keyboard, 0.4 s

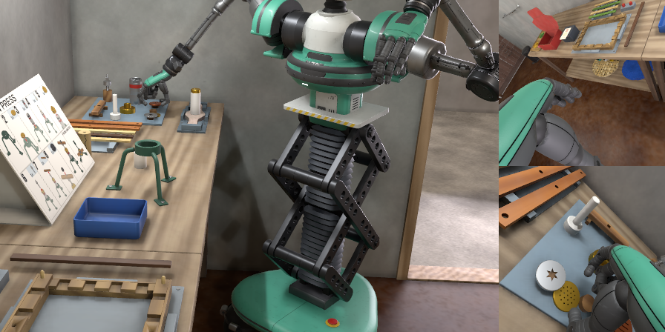R -322 623 2246, 0 100 0, -99 0 -11, 31, tips 15 15 113, 15 78 113, 6 43 71, -10 40 63, -21 39 57. L 321 274 1343, 0 100 0, 65 0 76, 96, tips 15 12 123, 21 -106 124, 4 -106 125, -13 -107 122, -28 -104 102. Base. Camera 1472, 2 35 94, 100 -5 0

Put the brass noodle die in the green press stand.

R> d1 f20 x1 thumb 0 -1 -2 index 0 1 -1 middle 0 0 2 ring 0 0 1 little 0 1 1
